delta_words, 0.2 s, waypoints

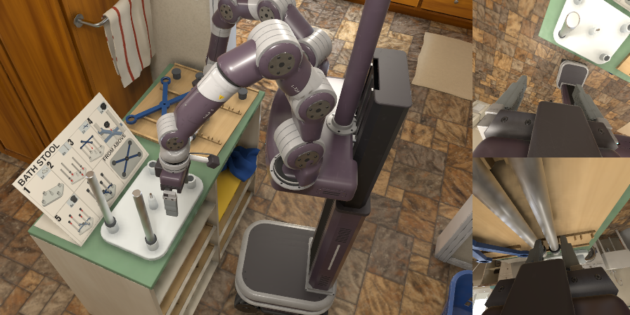R -123 1192 1172, -25 83 -50, 90 1 -44, 36. L -139 888 596, -5 100 -4, 16 5 99, 94. Base. Camera 2051, 1 78 63, 100 -1 0

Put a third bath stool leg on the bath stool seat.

R right 1 down 22 away 2 tipaway 0 L right 0 B500500500
